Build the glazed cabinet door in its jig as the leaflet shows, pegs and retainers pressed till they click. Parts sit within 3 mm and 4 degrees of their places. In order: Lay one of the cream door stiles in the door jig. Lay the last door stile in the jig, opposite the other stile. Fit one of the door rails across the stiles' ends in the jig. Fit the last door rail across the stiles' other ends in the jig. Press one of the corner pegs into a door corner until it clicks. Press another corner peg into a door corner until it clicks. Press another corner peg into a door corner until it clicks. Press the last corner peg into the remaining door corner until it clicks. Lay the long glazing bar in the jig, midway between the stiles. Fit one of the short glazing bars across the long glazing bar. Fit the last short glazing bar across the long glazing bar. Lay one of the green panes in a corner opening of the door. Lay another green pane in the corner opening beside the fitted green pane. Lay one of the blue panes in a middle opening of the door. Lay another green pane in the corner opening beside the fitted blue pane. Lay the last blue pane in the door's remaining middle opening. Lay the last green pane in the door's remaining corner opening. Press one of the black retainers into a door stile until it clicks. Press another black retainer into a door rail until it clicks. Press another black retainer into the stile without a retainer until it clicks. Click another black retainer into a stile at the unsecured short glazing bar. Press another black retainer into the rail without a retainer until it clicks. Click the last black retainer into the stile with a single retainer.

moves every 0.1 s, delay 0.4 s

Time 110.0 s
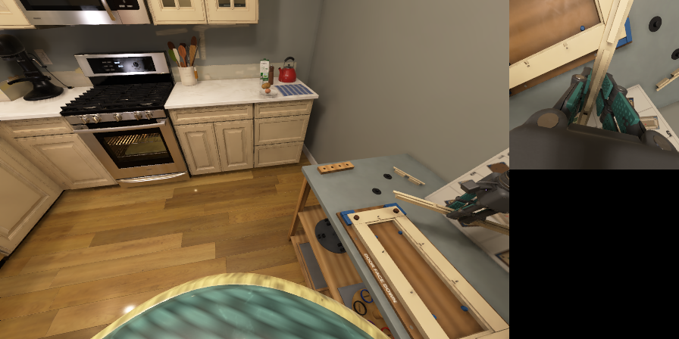C543 R653614324506599514547485587019e592464265

R482510485497515502500
R484509486497516502500
R485508487498517502500e482502516
R484508486498517502500
R484508487498516502500
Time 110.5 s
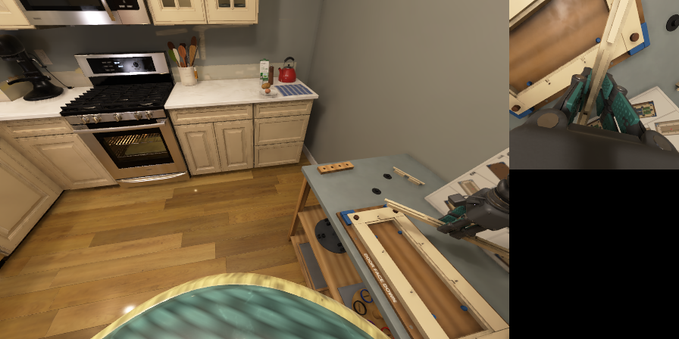C543 R642620314507599510562488577019e586462267

R484510487498516502500
R486510487498516503500
R486511487498516503500
R486511487499516502500
R485513487499516502500
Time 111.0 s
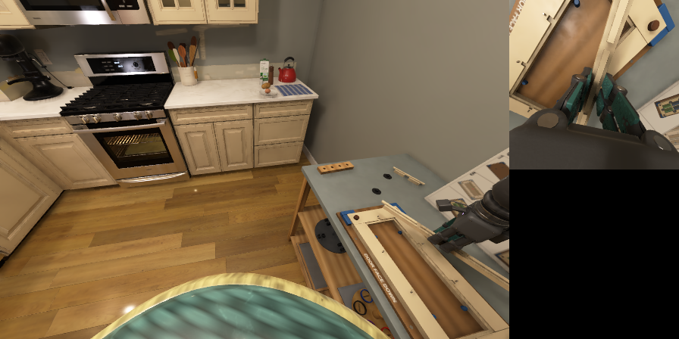C543 R635625307506600505582492557019e579463273

R486515488499516503500
R487519489499512503500
R488522490500508502500e517509507
R492518493500504500500e516508505
R496512496e513505502
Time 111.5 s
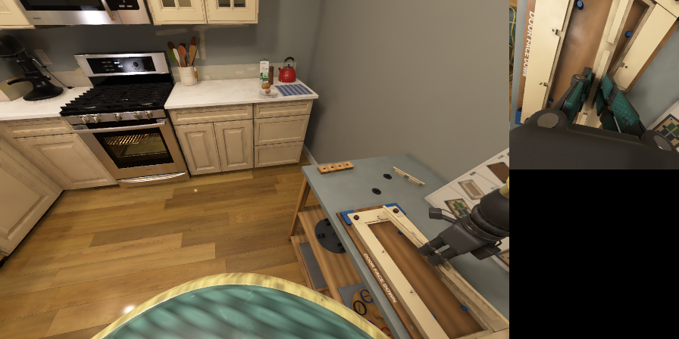C543 R626632300501600501596498527019e578466279

Re507503501
hold
hold
R500500500
hold
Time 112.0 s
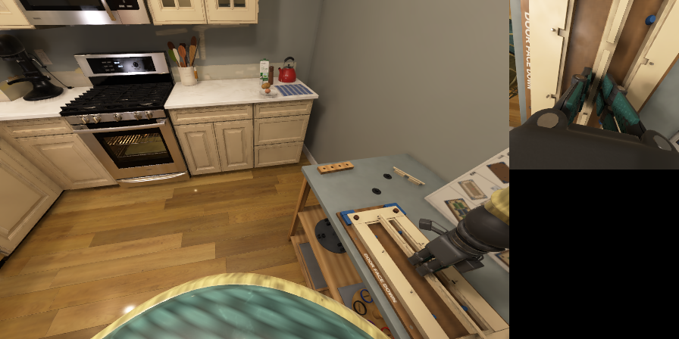C543 R623641296500600501598500519019e585469281

R500500499500501500500
R501501499
R500502499
R500503500
R500504500
R500504500
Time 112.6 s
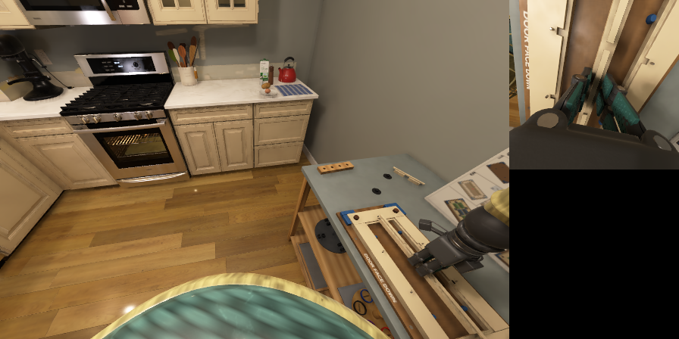C543 R623641296500600501598500519019e586470281

R499504500
R499504500
R499504500
R500504500
R500504500
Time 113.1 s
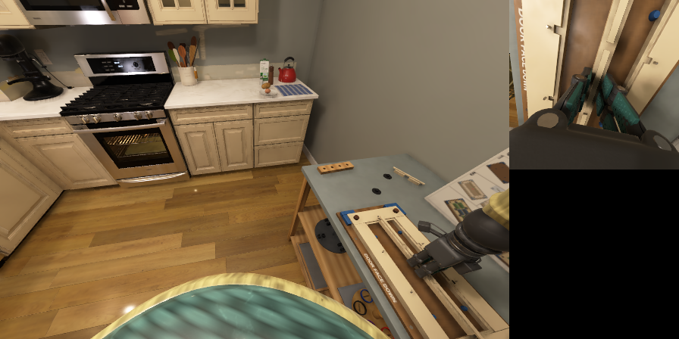C543 R623643296500600501598500519019e588471282

R500504500
R499505500
R499504500
R500502500
hold
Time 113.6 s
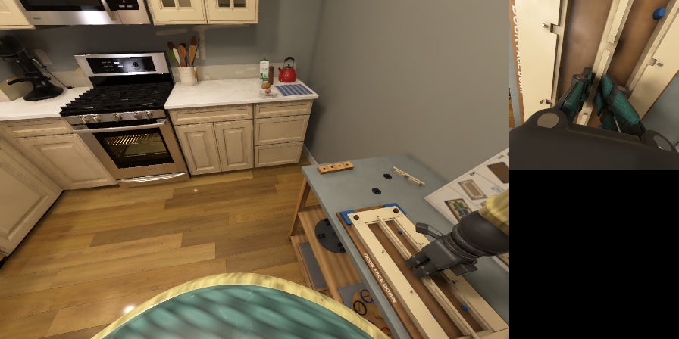C543 R623646296500600501598500519019e591473283

hold
R499501500500500500511
hold
R500500500
hold
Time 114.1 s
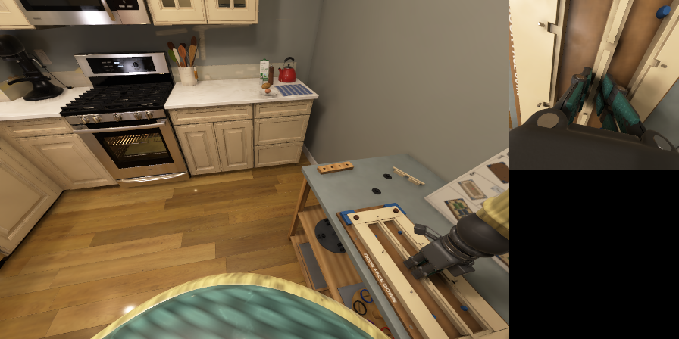C543 R623647296500600501598500519019e593473283

R500495500
R500488499
R501478503
R505468511e457487501
R512466524e454492509
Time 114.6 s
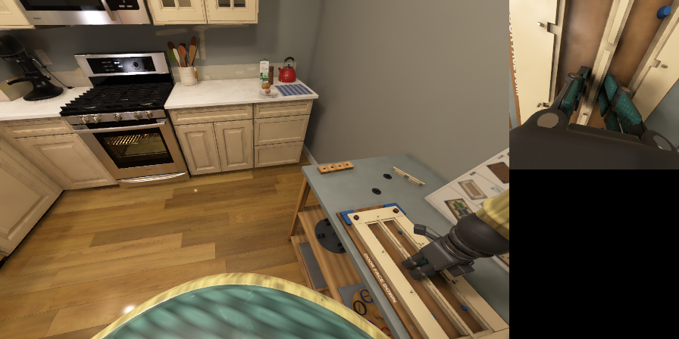C543 R623647296500600501598500519030e592473283

R520474539499499500500
R527484551499497500500
R530494555500495500500
R530498555500494500493e505520526
R529499555500494500500e507522527
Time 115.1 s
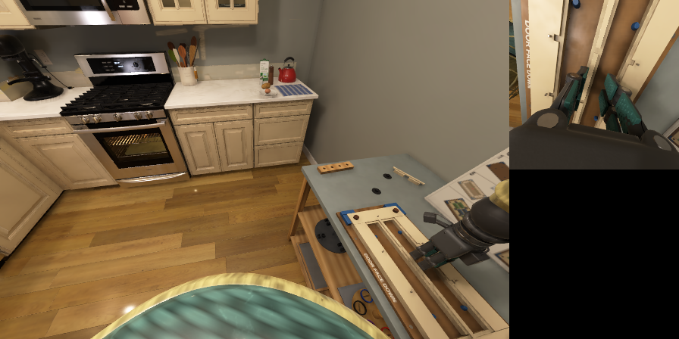C543 R626634301500600501598499519030e577468283

R529499556501493500500e510523526
R529500555501493500500
R530501555501493500500
R529501555501494499500e517527522
R529500555501494499500e516529522
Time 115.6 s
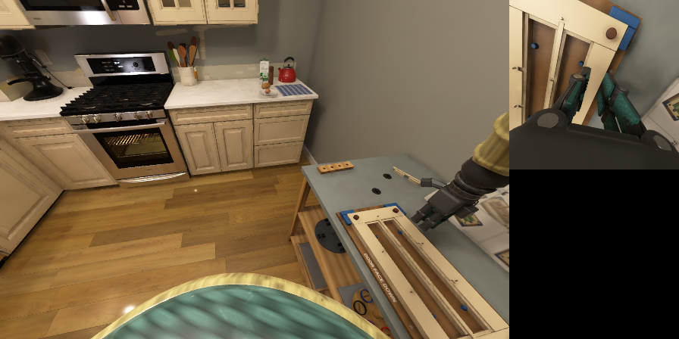C543 R643630333500600500596500529023e575480300

R529500556501493500500e518531521
R530500555501493500500e521533520
R530501555501493499500e523535519
R530502555501494499500e525538518
R530502555501494500500e526543518
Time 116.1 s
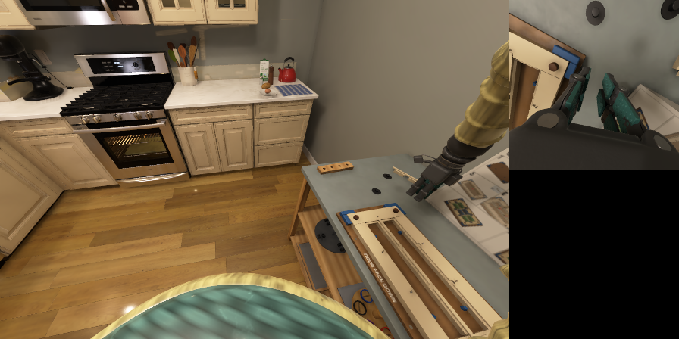C543 R657630360500600500592500539023e582492310

R529505553502495500500e527547517
R526511550502496499500
R522516540
R515518527
R509517515
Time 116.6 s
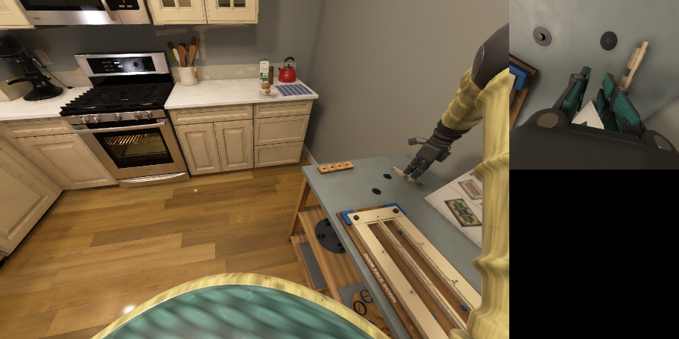C543 R674630393499600499586501551023e597518323

R504513507501500500500
R501508503
hold
hold
R499499500
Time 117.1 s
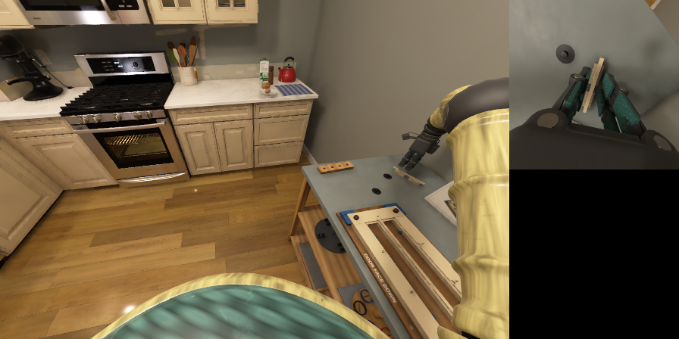C543 R682638409500600500585500553023e605537327

hold
hold
hold
hold
hold
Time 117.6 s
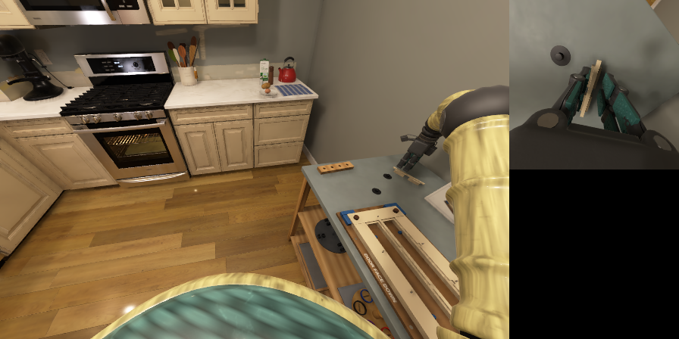C543 R683640409500600500585500553023e606538328

R499504500
R499509500
R500512499
R501511499
R499509500
R499506500
R499503500
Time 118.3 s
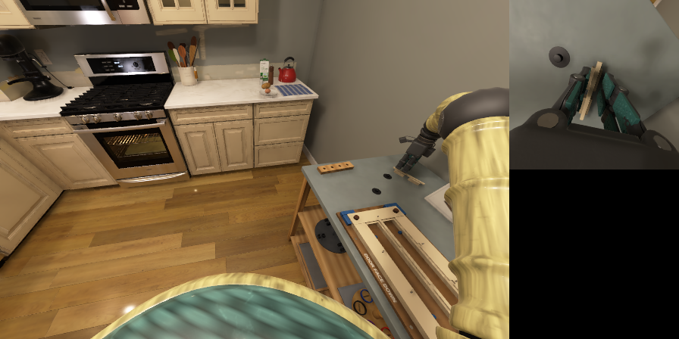C543 R683643409500600500585500553023e606539328

hold
R499499500500499500476
hold
hold
R500500500
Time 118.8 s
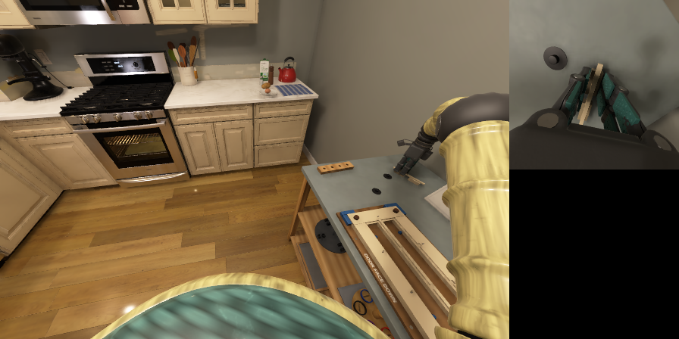C543 R683646409500600500585500553023e606541328

hold
hold
R500492500
R500482498
R497468496500501500500e491479497
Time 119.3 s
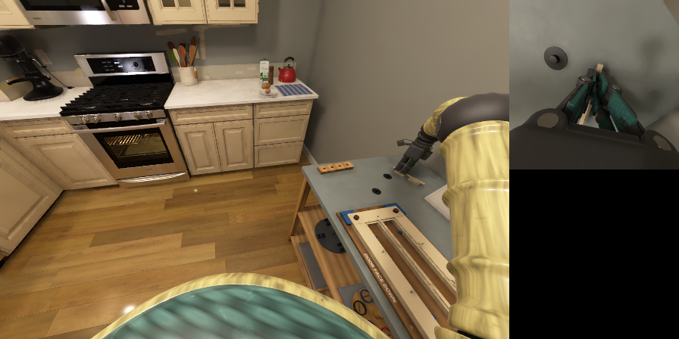C543 R683646409500600500584500554007e606541328

R490460493500502500500
R477460485500507500500
R466468473500513500500
R460480464499521500500
R459491461499528500500e451461496
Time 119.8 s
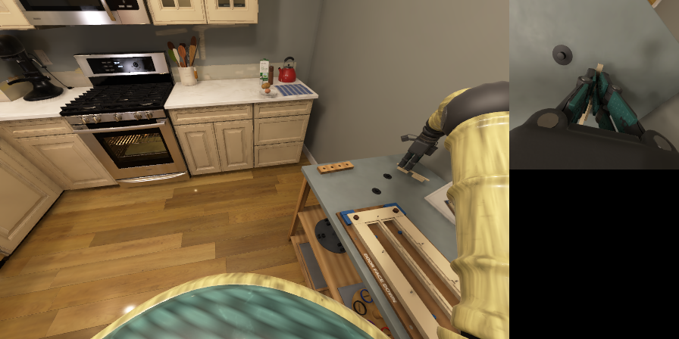C543 R681635408500600501585500553007e603532327

R462499459499532500500
R466500456499533500500
R470500452499533501500e460478494
R473499450499533501500e462482495
R474500451499533501500e464484494
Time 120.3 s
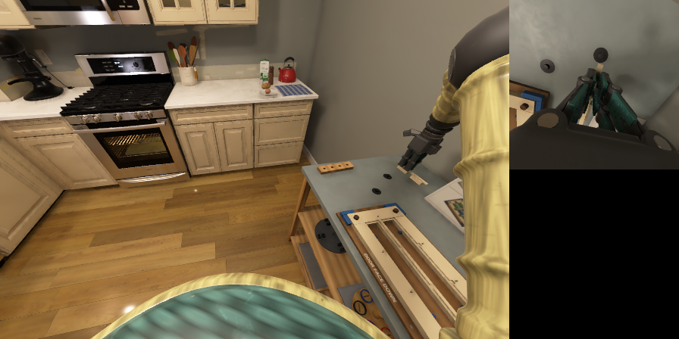C543 R663626392500600502598499520007e585511323

R476500451499533501500e469484493
R478501449499534501500e480479486
R480500448499533501500e491474479
R481501447499533501500e492476479
R481501447499533501500e493478479
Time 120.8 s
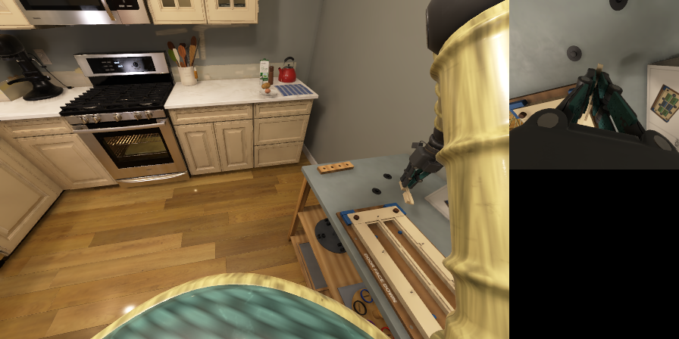C543 R648626366500600501591500459007e564498319

R480502447499533501500e493480480
R480504446499531501500
R482509448499524500500
R484514453499517500500
R488519465499510501500
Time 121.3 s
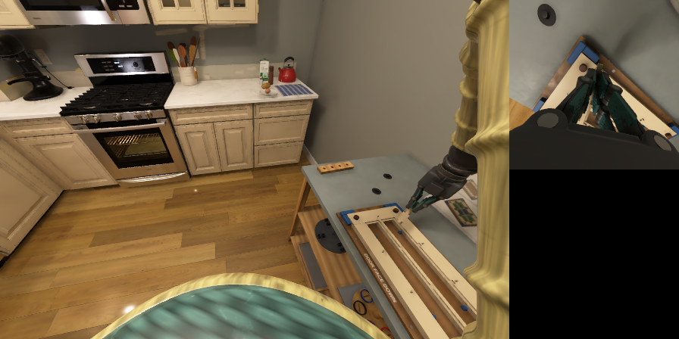C543 R638626338500600501551501414007e557485309

R493520479e514502502
R497517491499501500500
R498511497
R498505499
hold
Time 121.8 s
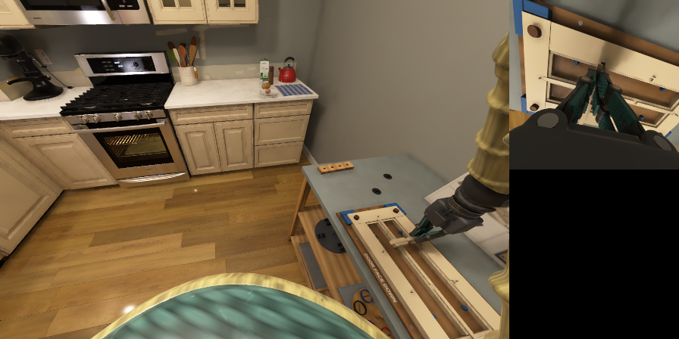C543 R629634314499600501519501402007e559479303

hold
hold
hold
R500500501
R500501501
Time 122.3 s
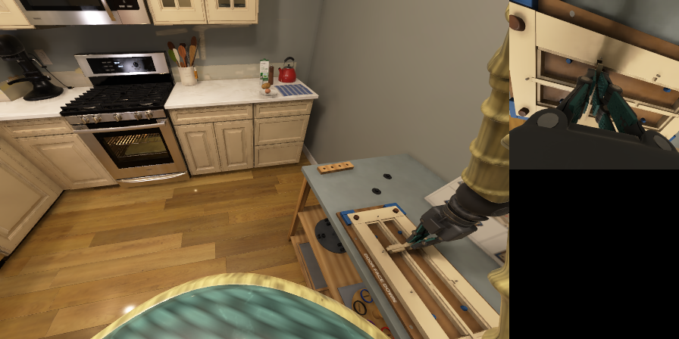C543 R629637313500600500519500402007e561481304

R500503501
R500504500
R500504500
R500504500
R500505500
R499505500
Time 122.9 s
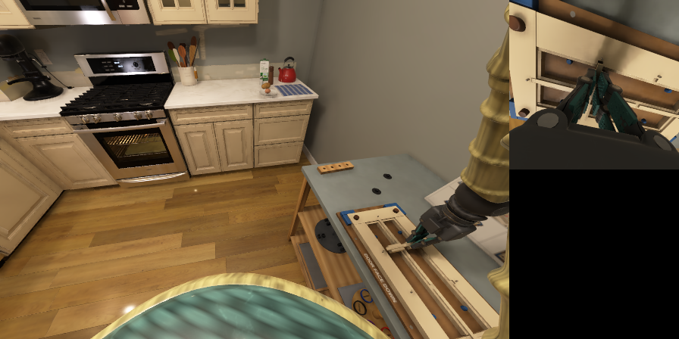C543 R629638313500600500519500402007e562481304

R499505500
R500504500
R500504500
R499505500
R499505500
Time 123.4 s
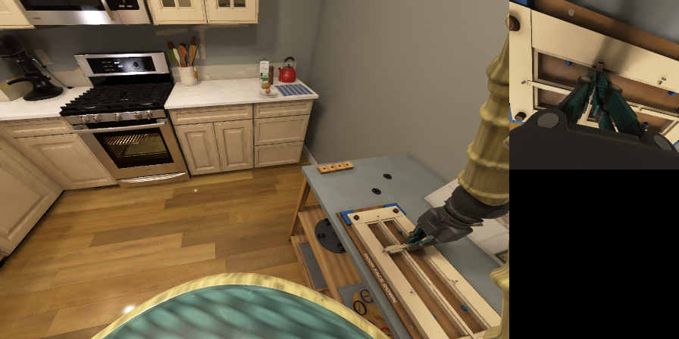C543 R629641313500600500519500402007e564482305

R500500500
hold
hold
hold
hold
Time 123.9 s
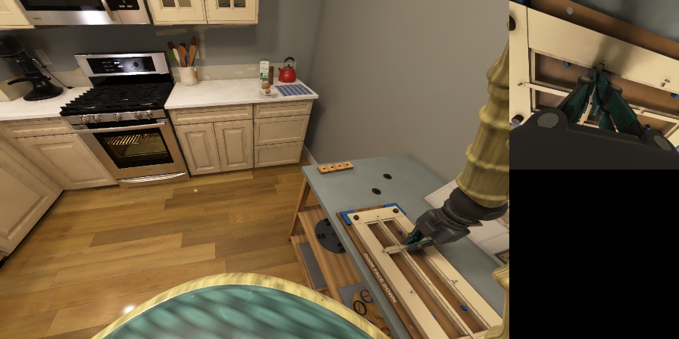C543 R629642313500600500519500402007e566482305

hold
R499500500
R499499500
hold
R500500499
R500501499
hold
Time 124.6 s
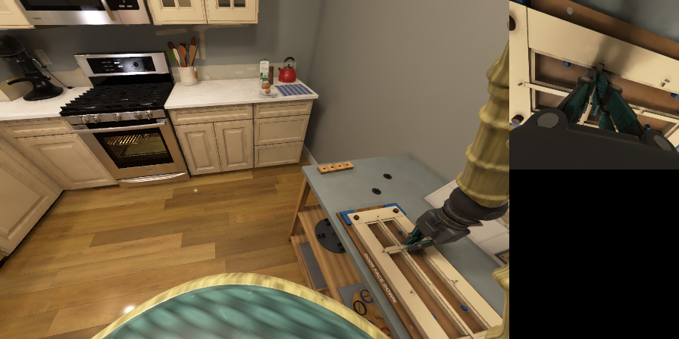C543 R629642313500600500519500402007e565482305

R500500500
R500500501
hold
R499500501
R499500501501500500500
R499500500
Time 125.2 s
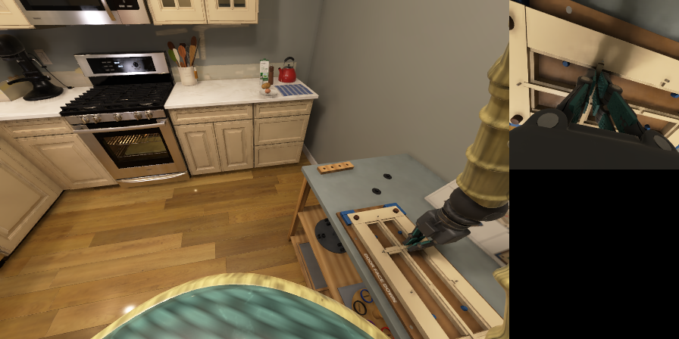C543 R629642313500600500519500402007e566482305

hold
hold
hold
R500501500
R500502500
R500503500
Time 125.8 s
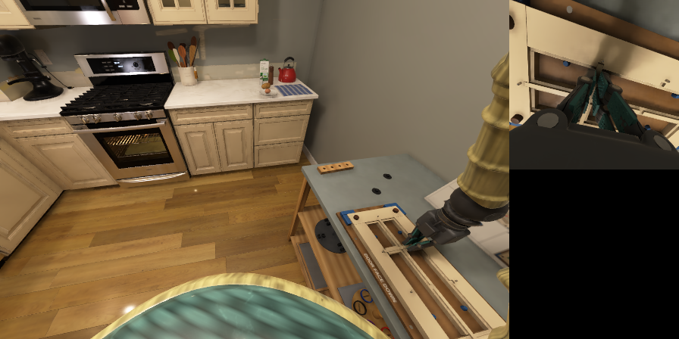C543 R629642313499600501519501402007e567482304

R500502500
hold
hold
R500501500500500500517
hold
hold
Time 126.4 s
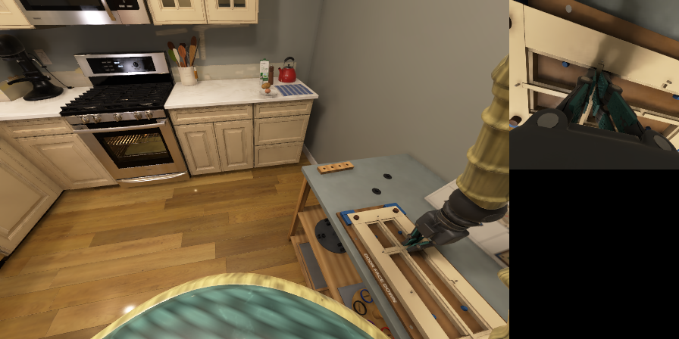C543 R629643313500600501519501402007e568482304

hold
R499497500
R499490500
R500481500
R499474500
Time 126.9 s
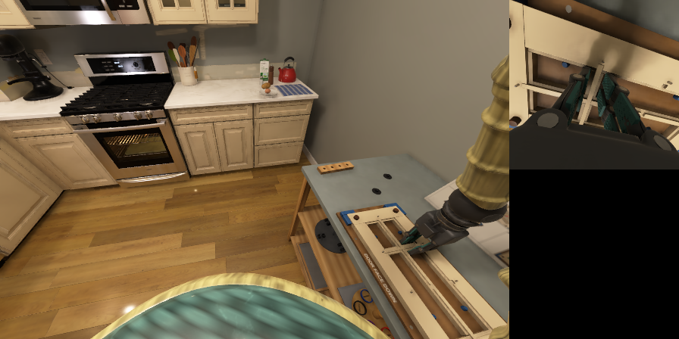C543 R629644313500600501519501402024e568482305

R499473500e475491493
R500479500e481494495
R500488501e489496497
R500495501e495499499
R500499500e499500500
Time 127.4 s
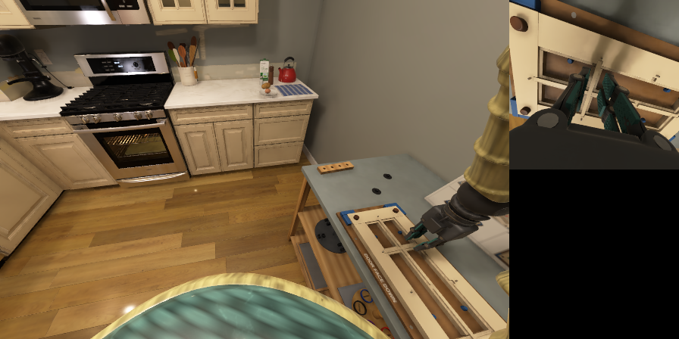C543 R629633313500600501519501402024e559478301

Re500500501
hold
B500500499
B500500495
B500500487
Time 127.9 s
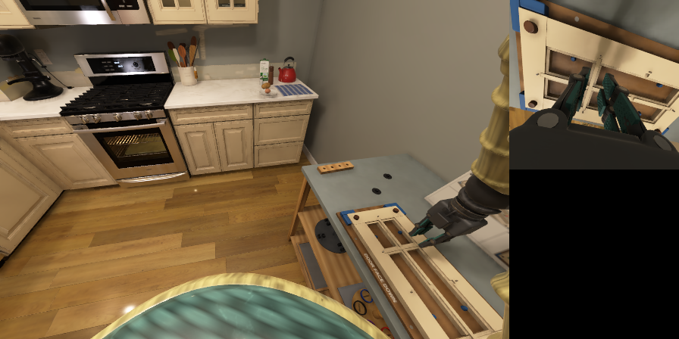C543 R629630313500600501519501402024e556477300

B500500478
R501500499 B500500470
B500500462
R500499499 B500500455
R500499499 B500500448
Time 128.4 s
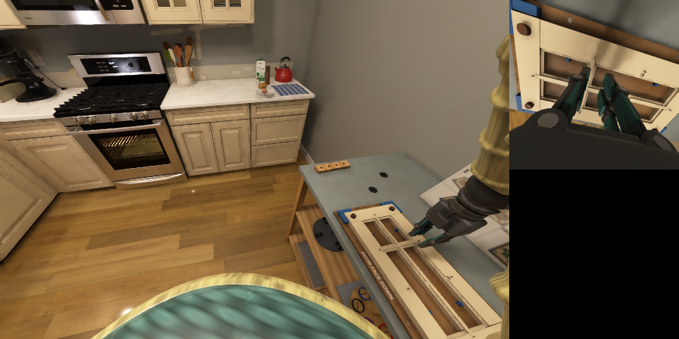C543 R629630313500600501519501402024e555478301

B500500441
R500500499 B500500435
R500500499 B500500430
R500500499 B500500426
B500500423
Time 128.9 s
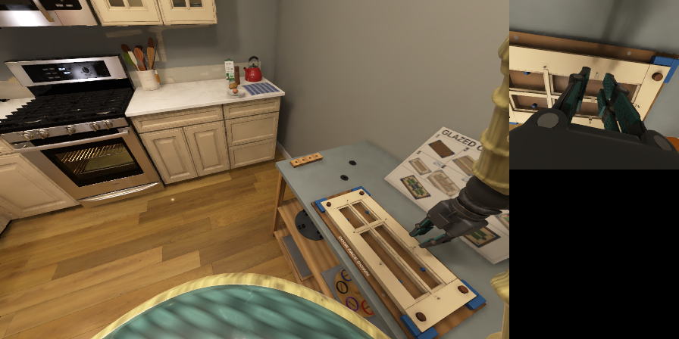C543 R629630313500600501519501402024e556477300

B500500421
B500500418
B500500417
R500499499 B499500417
B499500418
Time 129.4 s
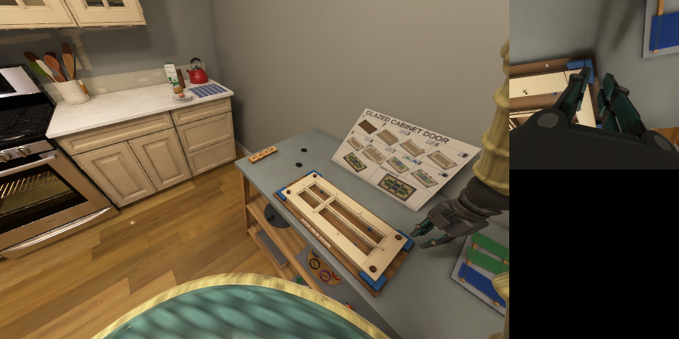C543 R629631312499600501519501402024e557477300

B500500419
B500500422
B500500426
R499500500 B500500430
B500500434
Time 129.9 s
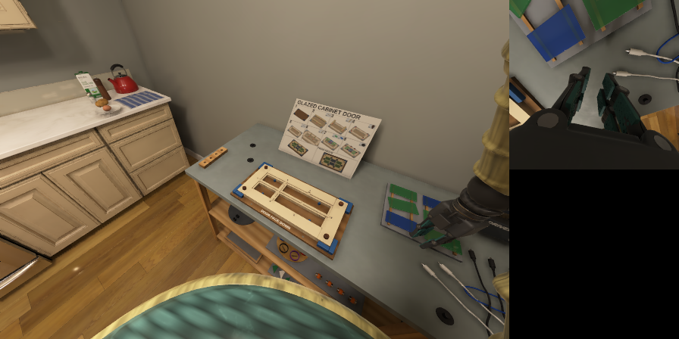C543 R630630312499600501519501402024e557477300

B500500440
B500500447
R499499501 B500500453
B500500460
R499500501 B500500468
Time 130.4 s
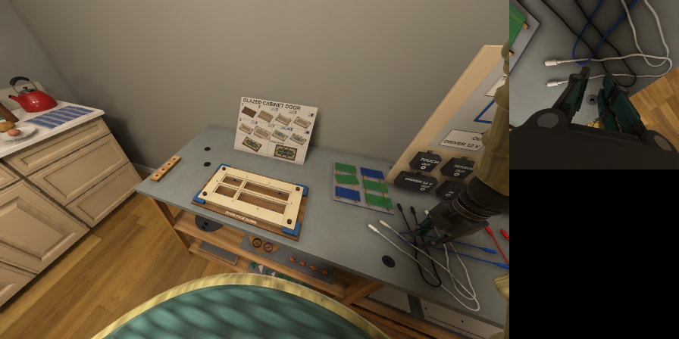C543 R629630312499600501519501402024e555477302

R499500501 B500500476
B500500485
R499499501 B500500493
hold
R499500501
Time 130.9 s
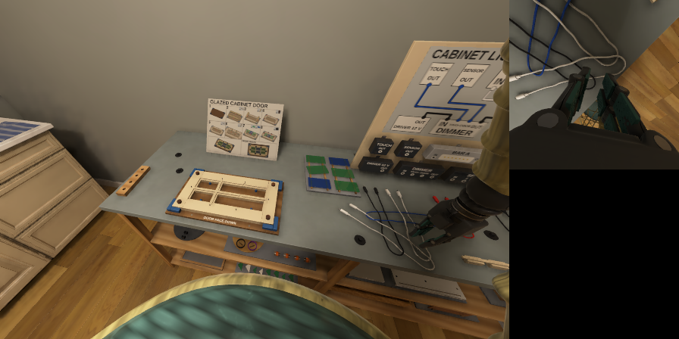C543 R629630313499600501519501402024e556477301

hold
hold
hold
R508500499
R518500498
R531501497500501500500
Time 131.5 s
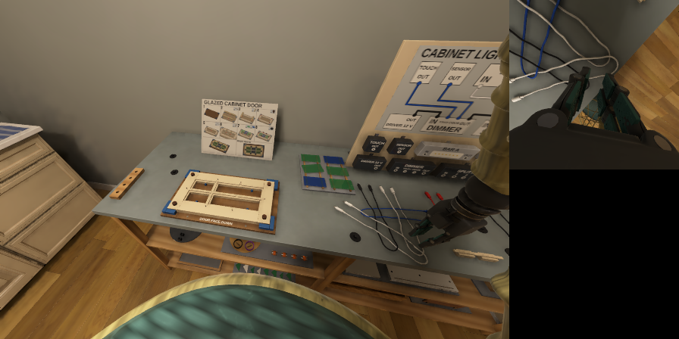C543 R629630313500600501519501402024e556477301

R540501495500503500500
R547500495500507500500e532512507
R551501494500510500500e531516510
R552501494500511499500e532517510
R552501494500511499500e532517508
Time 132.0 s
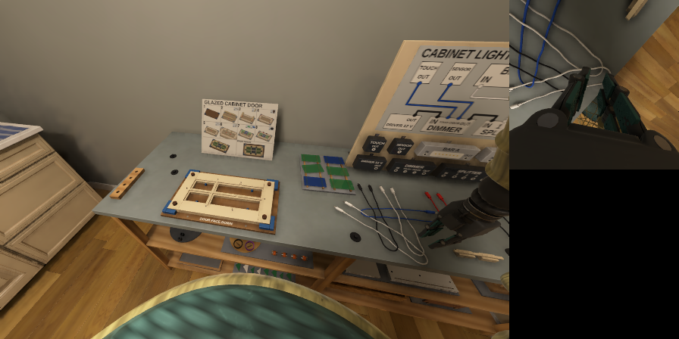C543 R641631312499600501517501401024e566479301

R552502494500511499500
R551504494500511500500
R549507495500510500500
R545511496500509499500e532523506
R535514496
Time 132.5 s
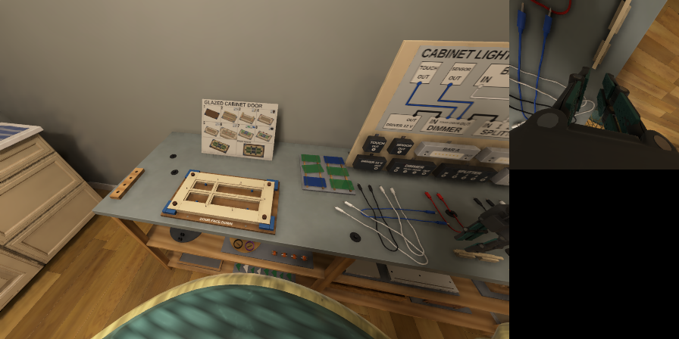C543 R670631308499600501497501400024e585489306

R522516498500502499500
R511513498500501499500
R503509500
R500504501
hold
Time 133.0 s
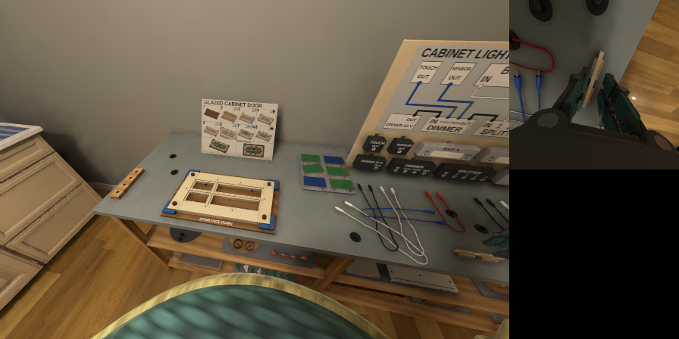C543 R690637306499600500484500401024e599498307

R499500500
hold
R499500500
R499504500
R500509499
R500511499
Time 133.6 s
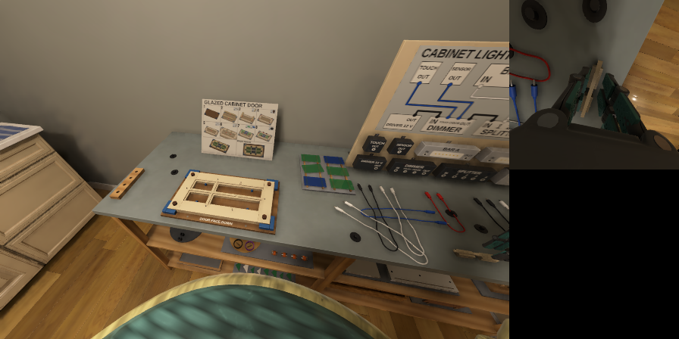C543 R692641306500600500484500401024e603501308

R500511499
R499509499
R499506500
hold
hold
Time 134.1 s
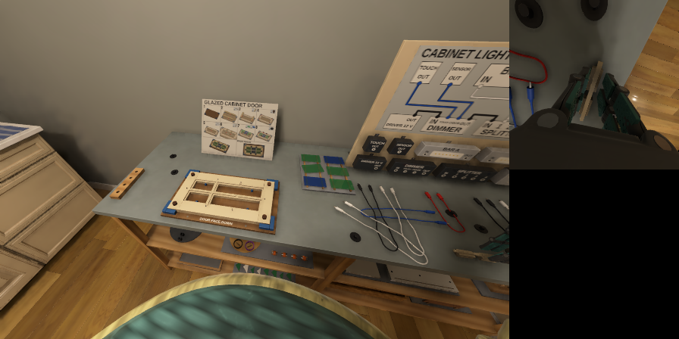C543 R692644306499600500484500401024e605503308

R500499500500500500476
hold
hold
R499500500
hold
